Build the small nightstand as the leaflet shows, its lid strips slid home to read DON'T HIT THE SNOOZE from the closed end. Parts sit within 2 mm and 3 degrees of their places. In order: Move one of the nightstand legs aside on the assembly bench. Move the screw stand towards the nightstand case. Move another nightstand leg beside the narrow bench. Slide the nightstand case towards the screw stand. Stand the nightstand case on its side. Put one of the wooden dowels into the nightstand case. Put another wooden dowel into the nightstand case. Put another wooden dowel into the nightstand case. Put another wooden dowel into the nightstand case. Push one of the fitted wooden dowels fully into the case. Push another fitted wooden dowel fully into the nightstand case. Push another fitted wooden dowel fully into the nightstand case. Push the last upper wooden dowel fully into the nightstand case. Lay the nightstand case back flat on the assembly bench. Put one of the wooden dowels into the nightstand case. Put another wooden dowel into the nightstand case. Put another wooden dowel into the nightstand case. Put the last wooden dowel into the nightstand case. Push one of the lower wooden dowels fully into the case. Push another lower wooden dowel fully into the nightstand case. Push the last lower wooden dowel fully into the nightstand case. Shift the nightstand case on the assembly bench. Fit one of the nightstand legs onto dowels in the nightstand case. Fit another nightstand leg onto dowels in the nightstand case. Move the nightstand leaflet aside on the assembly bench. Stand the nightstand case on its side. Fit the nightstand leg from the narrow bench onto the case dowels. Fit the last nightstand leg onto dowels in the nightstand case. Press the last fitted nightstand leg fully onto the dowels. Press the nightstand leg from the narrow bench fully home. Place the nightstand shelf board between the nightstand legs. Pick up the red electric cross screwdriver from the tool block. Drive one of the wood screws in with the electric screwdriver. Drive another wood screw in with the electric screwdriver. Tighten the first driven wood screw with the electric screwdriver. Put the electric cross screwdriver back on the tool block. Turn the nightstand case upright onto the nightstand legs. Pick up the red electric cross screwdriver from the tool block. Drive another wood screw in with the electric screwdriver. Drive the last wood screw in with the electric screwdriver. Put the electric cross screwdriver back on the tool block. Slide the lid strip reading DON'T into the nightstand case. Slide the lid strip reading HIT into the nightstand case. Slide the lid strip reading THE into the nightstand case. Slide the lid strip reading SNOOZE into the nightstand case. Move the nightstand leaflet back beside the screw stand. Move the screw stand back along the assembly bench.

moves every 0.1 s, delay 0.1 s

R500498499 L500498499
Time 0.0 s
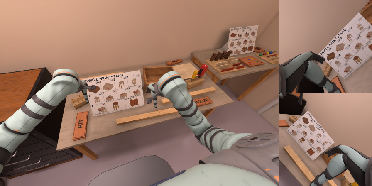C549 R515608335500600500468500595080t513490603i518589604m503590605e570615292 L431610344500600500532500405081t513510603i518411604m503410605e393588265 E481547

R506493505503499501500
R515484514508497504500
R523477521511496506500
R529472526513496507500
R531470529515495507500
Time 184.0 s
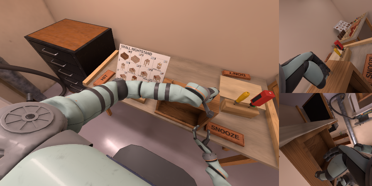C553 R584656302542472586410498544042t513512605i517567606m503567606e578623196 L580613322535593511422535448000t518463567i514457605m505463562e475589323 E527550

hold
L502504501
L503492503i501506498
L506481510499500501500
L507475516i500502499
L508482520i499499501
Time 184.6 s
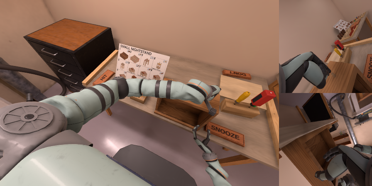C553 R583656301542472586410498544042t513512605i517567606m503567606e576622194 L580609323533594510422533447000t518463567i515462604m505463562e475586322 E527550

L509493522i499497501
L507502516
L504507508
L501505503
hold
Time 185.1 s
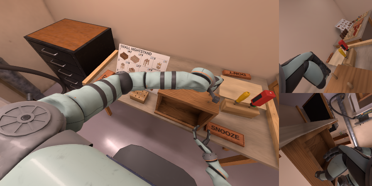C553 R583656301542472586410498544042t513512605i517567606m503567606e576622194 L585608333533594510422533447000t518463567i515461604m505463562e479582323 E527550

L498499499
hold
hold
hold
hold
hold
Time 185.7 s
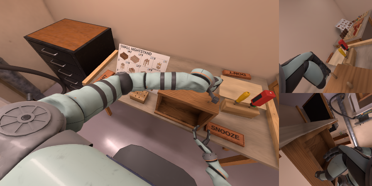C553 R583656301542472586410498544042t513512605i517567606m503567606e576622194 L585608333533594510422533447000t518463567i515461604m505463562e479582323 E527550

hold
L498500499
L498504500
L499507500
L499509499
L499511499
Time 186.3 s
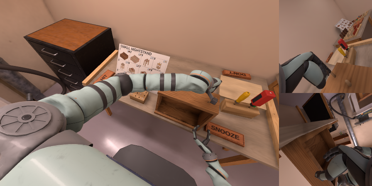C553 R583656301542472586410498544042t513512605i517567606m503567606e576622195 L585610333533594510422533447000t518463567i515461604m505463562e479583323 E527550

L500513500
L500515500
L500516500
L501516501
L501515501
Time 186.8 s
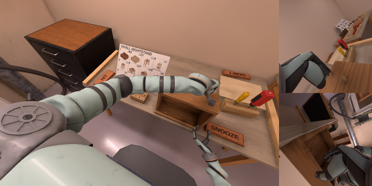C553 R584656302542472586410498544042t513512605i517567606m503567606e577623196 L586613334534593511422535447000t518463567i514459605m505463562e479585323 E527550

L501515501i500499500
hold
L502516501
hold
L502516501
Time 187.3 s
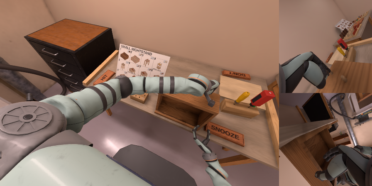C553 R584656302542472586410498544042t513512605i517567606m503567606e578623196 L586613334535593511422535448000t518463567i514459605m505463562e479585323 E527550

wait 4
Li500501500
L502513502
L502500502
L499487503
L487478508i500501499
L472477512
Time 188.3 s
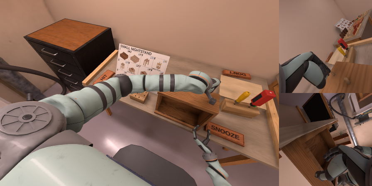C553 R583656301542472586410498544042t513512605i517567606m503567606e576622194 L584610333533594510422533447000t518463567i514460605m505463562e477584322 E527550

L460486515
L455495519e458497514
L455499521i500500501e456496512
L455501522e456496508
L455501522e455495506
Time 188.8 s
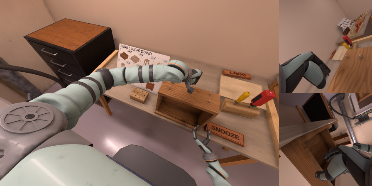C553 R583656301542472586410498544042t513512605i517567606m503567606e577622194 L563605344533594510422534447000t518463567i514459605m505463562e459582330 E527550

L456500520e457492504
L460500518
L466500515
L478504510
L489507505
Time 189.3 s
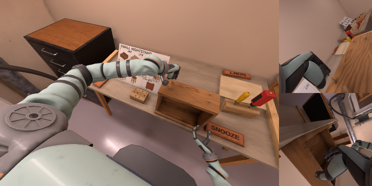C553 R583656301542472586410498544042t513512605i517567606m503567606e577622194 L542606354533594510422533447000t518463567i515460605m505463562e437578331 E527550

L497505501
hold
L500499499
hold
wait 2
L500499499
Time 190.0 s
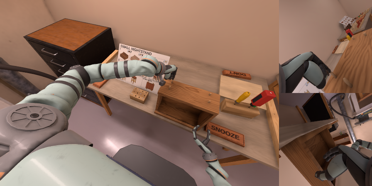C553 R583656301542472586410498544042t513512605i517567606m503567606e577622194 L541608355533594510422533447000t518463567i515460605m505463562e434579331 E527550

hold
hold
L500499499
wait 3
L500500499
L500504499
L499507498
L499509498
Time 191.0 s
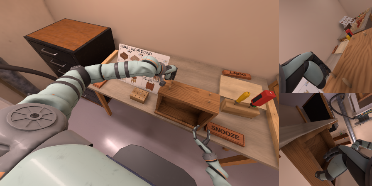C553 R583656301542472586410498544042t513512605i517567606m503567606e577622194 L541609355533594510422533447000t518463567i515460605m505463562e435580331 E527550

L500512499
L500514500
L500515500
L500516500i500502499
L500516500
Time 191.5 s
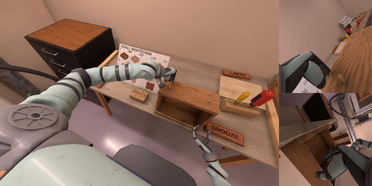C553 R584656301542472586410498544042t513512605i517567606m503567606e577623196 L541612356534593511422534447000t518463567i514458605m505463562e435582331 E527550

L500516500
Li500501500
L500516501i500502500
Li501504499
L501517501
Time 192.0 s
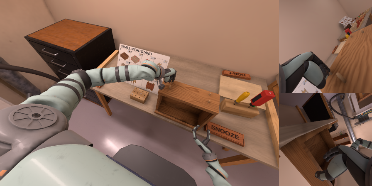C553 R584656302542472586410498544042t513512605i517567606m503567606e577623196 L541613356535593511422535448000t518463567i514456606m505463562e435583330 E527550

Li501505498
Li501507498
L501517502i501506498
hold
Li501506498
L500510501i501507498
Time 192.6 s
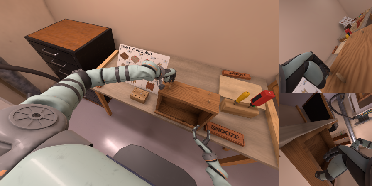C553 R584656302542472586410498544042t513512605i517567606m503567606e577623196 L542613356535593511422535448000t518463567i514457605m505463562e435583330 E527550

L500498501
L499486497i501509497
L494476488
L489477478i500501500
L486488473i499497501
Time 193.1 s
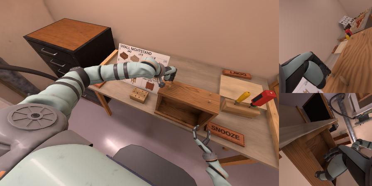C553 R583656301542472586410498544042t513512605i517567606m503567606e576622194 L540608352533594510422533447000t518463567i515464603m505463562e433580329 E527550

L489499477i499496501
L494506487i500499500
L498508495i500499501
Li499496501
Li500499501
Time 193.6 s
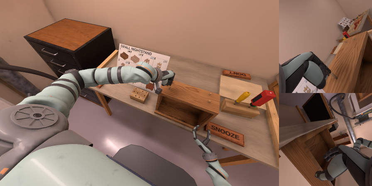C553 R583656301542472586410498544042t513512605i517567606m503567606e577622195 L536608344533594510422533447000t518463568i515462604m505463562e429582328 E527550

Li500498501
hold
hold
hold
hold
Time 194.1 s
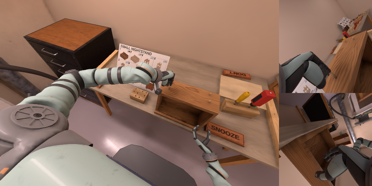C553 R583656301542472586410498544042t513512605i517567606m503567606e577622194 L535608344533594510422533447000t518463567i515459605m505463562e429582328 E527550

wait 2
L499501499
L499504499
L500507499
L500509499
L499511499
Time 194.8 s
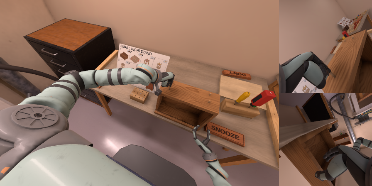C553 R583656301542472586410498544042t513512605i517567606m503567606e577622195 L536610344533594510422533447000t518463567i515459605m505463562e429584327 E527550

L499513500i500501500
L500514500
L500515500i500502499
L500515500
L500514501
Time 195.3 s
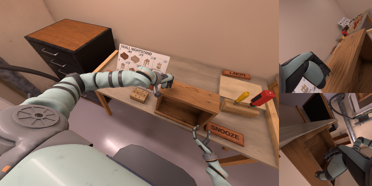C553 R584656301542472586410498544042t513512605i517567606m503567606e577623196 L536613345534593511422534447000t518463567i514458605m505463562e429585327 E527550

L500514501i500502500
L500515501
hold
L501515502
L501515502i500503499
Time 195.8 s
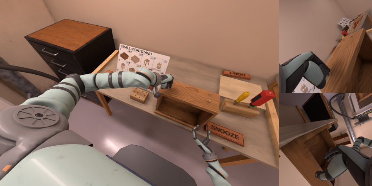C553 R584656302542472586410498544042t513512605i517567606m503567606e577623196 L536613345535593511422535448000t518463567i514457606m505463562e429586327 E527550

Li500504499
hold
Li501506498
Li501507497
L501512502i501507497
L500507501i501507498
L500498501i501507498
L499488500i501508497
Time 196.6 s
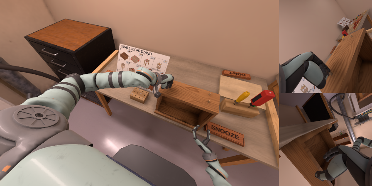C553 R583656301542472586410498544042t513512605i517567606m503567606e577622196 L536613344534593511422534447000t518463567i514458605m505463562e429586327 E527550

L499479499
L499474498i500499500
L499478498
L500489499i499496502
Li500498501
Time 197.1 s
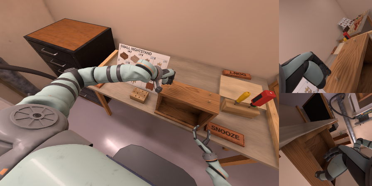C553 R583656301542472586410498544042t513512605i517567606m503567606e577622194 L535603344533594510422533447000t518463567i515463603m505463562e429580329 E527550

Li500499501
Li500499500
Lt500500502i499496501m500501501
Lt499501513i499484504m500500510
Lt497514531i498467504m499488529
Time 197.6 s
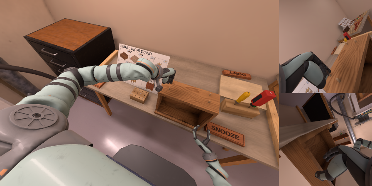C553 R583656301542472586410498544042t513512605i517567606m503567606e577622194 L536603344533594510422533447000t518463568i515461604m505463563e429580329 E527550

L499499499t496538534i502461501m499469539
Lt496543522i504466497m499452530
Li502479496m500464514
Lt499516498i502489497m500477501
Lt500507498m500489499
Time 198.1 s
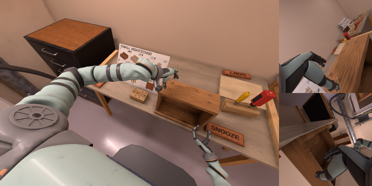C553 R583656301542472586410498544042t513512605i517567606m503567606e577622194 L535604344533594510422533447073t513504605i516415606m504421606e429580329 E527550

hold
hold
hold
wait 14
R498484494
R495468489
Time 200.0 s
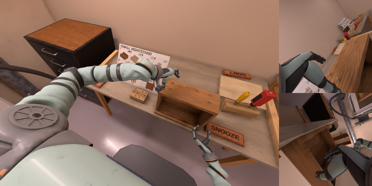C553 R583655301542472586410498544042t513512605i517567606m503567606e577622192 L535604344533594510422533447081t513511603i517413605m504411605e429580329 E527550

R493458486
R492454484
R492451484
R492450484
R493450484
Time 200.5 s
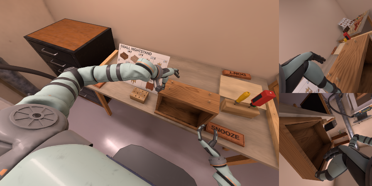C553 R580632293543473586410498544042t513512605i517567606m503567606e579616175 L535604344533594510422533447081t513511603i517413605m504411605e429580329 E527550

R492451484
R492451484
R492452485
R494460487
R495469490
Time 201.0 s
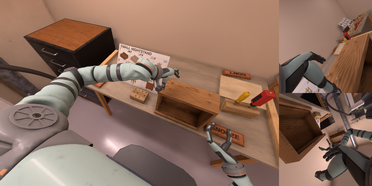C553 R576609286543473586410498544042t513512605i517567606m503567606e581610165 L535604344533594510422533447081t513511603i517413605m504411605e429580329 E527550

R497482494
hold
hold
hold
hold
hold
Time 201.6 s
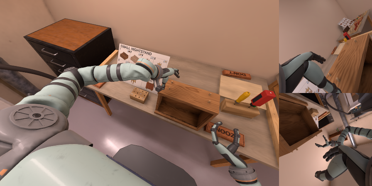C553 R575601283542472586410498544042t513512605i517567606m503567606e582607162 L535604344533594510422533447081t513511603i517413605m504411605e429580329 E527550

hold
R501499499
R512502498497501504500
R532506495491504511500
R554508491486507519500
R573504486484510528500
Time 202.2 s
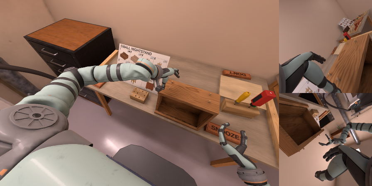C553 R585603282548485586412492547042t513512605i517567606m503567606e584605161 L535604344533594510422533447081t513511603i517413605m504411605e429580329 E527550

R586494481484514535500
R589478478487517541500
R582458480492518545500
R568440485497518546500
R549426494502516546500
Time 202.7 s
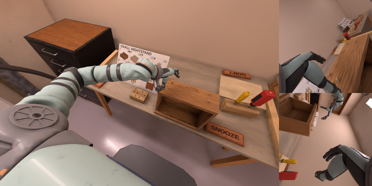C553 R629594272556545569450452572042t513512605i517567606m503567606e601580154 L535604344533594510422533447081t513511603i517413605m504411605e429580330 E527550

R527421502505512543500
R508423509507508539500e516458510
R496433511507505533500e513466511
R490447510505503526500e508473511
R490465507504501517500
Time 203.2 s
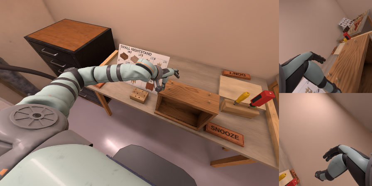C553 R637558275523570567507430571042t513512605i517567606m503567606e612554157 L535604344533594510422533447081t513511603i517413605m504411605e429580329 E527550

R494483503502500508500
hold
R499498499
hold
hold
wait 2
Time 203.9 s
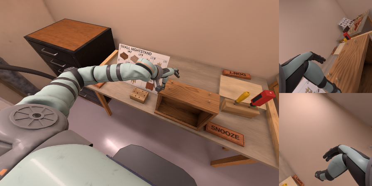C553 R635551277515571569515429569042t513512605i517567606m503567606e613548159 L535604344533594510422533447081t513511603i517413605m504411605e429580329 E527550

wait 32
R502501503501505497500 L498499497504501501500t500494501i500501500m500502500
R507504507502510494500 L498500494507503502500t500488501i500507500m500508500
R509504509503513492500 L497500492509505502500t500484501i500511500m500512500
R509505510503514491500 L496501491511505502500t500487500i500509499m500512500
R508506510502515490500 L496501490512505502500t500489500i500510499m500512500
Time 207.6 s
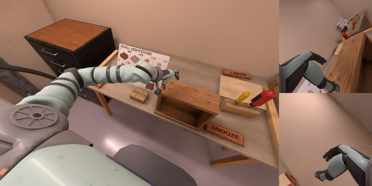C553 R639553280532567567519426564042t513512605i517567606m503567606e616560165 L535604342531593519418536455063t513497604i517423605m504420605e428581329 E527550

R507506509501515489500 L495501490513506502500i500505500m500511500
R505507508500515489500 L494502490513506502500i501506500m500505500
R504508507499515489500 L494502490512505502500t500499500i501501500
R502509505498514489500 L494502491512505502500t500495500i500504500
R501511504498514489500 L494502491512505502500t500499500i500502500m500502500
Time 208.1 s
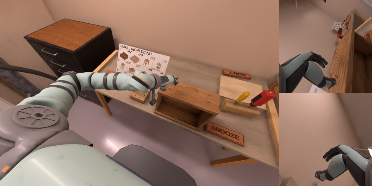C553 R644558284562557554521422558042t513512605i517567606m503567606e618576178 L532606337530587538413542473045t513489604i518431605m504431605e425584326 E527550

R499512504497514489500 L494503490513505502500t500496500i500503500
R496514503495513489500 L493504490513505501500t500501500i500501500m500502500
R494516501494512488500 L493503491513504501500
R492517500493511488500e494518516 L493504492512504501500
R489519499492511488500e494516513 L493504492512504501500
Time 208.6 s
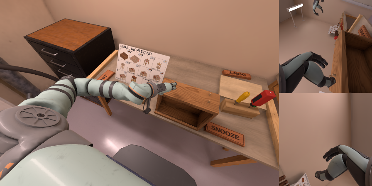C553 R644565285582546534519422559042t513512605i517567606m503567606e617587187 L530607333532578554410543490041t513487604i518433605m504433605e422587323 E527550

R485522497491510488500e493516509 L493505492513504501500
R481525496490507488500 L493506492513504501500
R478529495489505487500 L492507493513504501500
R476531494489503487500 L493507493513504501500e491503493
R473533494488501487500 L493508494513504501500e492503493
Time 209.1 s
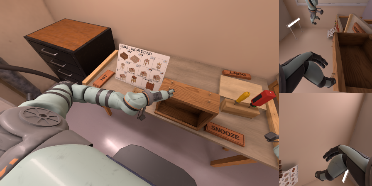C553 R636578283595528514511430570042t513512605i517567606m503567606e612595190 L526611330535564568410542507042t513487604i518433605m504433605e418590319 E527550

R471535494488498487500 L493509495513503500500e492506492
R470536495489496488500 L493509496513503500500
R470536497489494488500e496503495 L494510497514503501500
R470536498490491488500e499499497 L494511497514502501500
R472536500491490489500 L495513497513502500500
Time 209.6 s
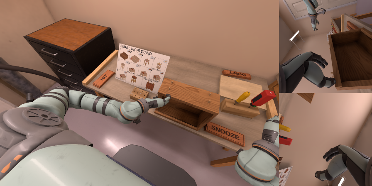C553 R621597281599507514492446584042t513512605i517567606m503567606e608599187 L523615328539545580410537523042t513487604i518433605m504433605e414593315 E527550

R474535501491489490500 L495514498513502500500
R474534503491488490500 L495515499514502501500
R476533505492487490500 L495516500514502501500
R478532506494486490500 L496517501513502501500
R479532507494486491500e503500512 L497518503513501501500
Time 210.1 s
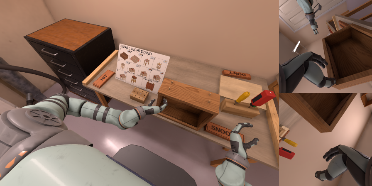C553 R606617283593491535464465586042t513512605i517567606m503567606e608600188 L521623328542524587411528535042t513487604i518433605m504433605e411598309 E527550

R480531508494486491500e503500515 L497520504514501501500
R481530510495485491500e502502516 L498521504514501501500
R482530512496484492500e501503517 L499523505513500501500
R483529513496484492500e501503519 L499524506513500501500
R485528513496485492500e500503521 L500525508514500501500
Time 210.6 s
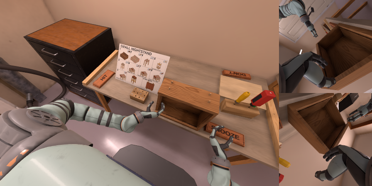C553 R594634290577479561436481575042t513512605i517567606m503567606e608602196 L520635331544502590411517543042t513487604i518433605m504433605e415603306 E527550

R486528514496485493500 L501528509514500501500
R487528515496484493500 L502529510512499501500
R488527516497484493500 L503528511511499501500
R490522514498487494500 L503523509510499501500
R493516511498490496500 L502517507507499502500
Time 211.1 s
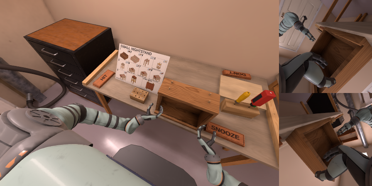C553 R586650299552474581415496553042t513512605i517567606m503567606e606605209 L521650336543479588411505545042t513487604i518433605m504433605e426610304 E527550

R496508506498494498500 L501509503503499501500
hold
hold
hold
R499498499 L499499500
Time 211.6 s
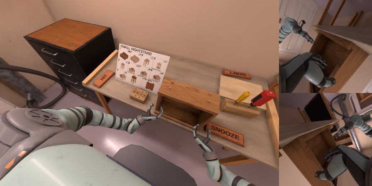C553 R584655302543474586410500545042t513512605i517567606m503567606e605605214 L522655338543474587410501545042t513487604i518433605m504433605e430612303 E527550

R499498498
R499498498
hold
R499498499
hold
hold
